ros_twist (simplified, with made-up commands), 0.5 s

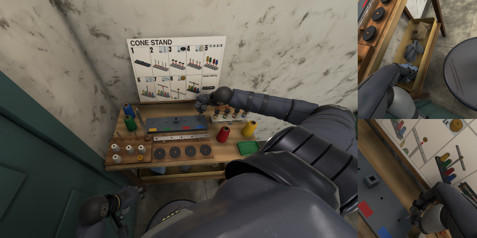R 460 -402 109, 2 -2 -100, 99 -15 2, 1, tips 15 38 124, 23 54 125, 7 53 125, -10 42 60, -22 41 55. L 267 97 -22, -13 25 -96, -34 90 28, 96, tips 15 12 123, 21 -106 124, 4 -106 125, -13 -107 122, -28 -104 102. Base. Head -33 52. Camera 113 -41 661, 52 -33 -79, -54 -84 0

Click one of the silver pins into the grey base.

right_twist: {linear: {x: -0.001, y: 0.001, z: -0.009}, angular: {x: 0.00, y: 0.00, z: 0.00}}
right_gripper: {position: 0.000}
right_thumb: {thumb_x: 0.000, thumb_y: 0.000, thumb_z: 0.000}
right_index: {index_x: 0.000, index_y: 0.000, index_z: 0.000}
right_middle: {middle_x: 0.000, middle_y: 0.000, middle_z: 0.000}
right_ring: {ring_x: 0.000, ring_y: 0.000, ring_z: 0.000}
right_little: {little_x: 0.000, little_y: 0.000, little_z: 0.000}
left_twist: {linear: {x: 0.000, y: 0.000, z: 0.000}, angular: {x: 0.00, y: 0.00, z: 0.00}}
left_gripper: {position: 0.096}
left_thumb: {thumb_x: 0.000, thumb_y: 0.000, thumb_z: 0.000}
left_index: {index_x: 0.000, index_y: 0.000, index_z: 0.000}
left_middle: {middle_x: 0.000, middle_y: 0.000, middle_z: 0.000}
left_ring: {ring_x: 0.000, ring_y: 0.000, ring_z: 0.000}
left_little: {little_x: 0.000, little_y: 0.000, little_z: 0.000}
cmd_vel: {linear: {x: 0.000, y: 0.000}, angular: {z: 0.000}}
head: {pan: 0.00, tilt: 0.00}
